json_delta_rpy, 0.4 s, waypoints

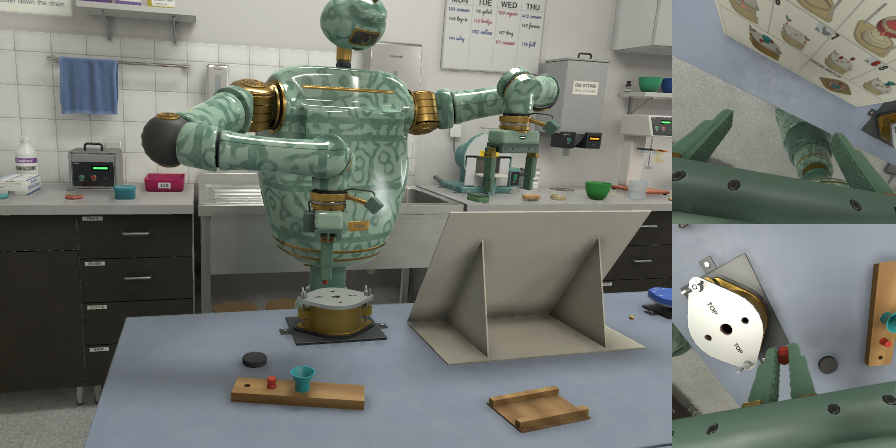R 392 -220 148, 1 0 -100, 89 -45 1, 12. L 383 240 296, 0 0 -100, 0 -100 0, 110. Base. Camera 1243 -685 443, -85 48 -20, 48 87 4

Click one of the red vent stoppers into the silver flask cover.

{"right": {"position": {"x": -29.9, "y": 56.7, "z": -39.6}, "rotation": {"roll": 0.2, "pitch": 0.4, "yaw": 11.8}, "grip": 0.06}, "left": {"position": {"x": 0.3, "y": 0.1, "z": -0.2}}}
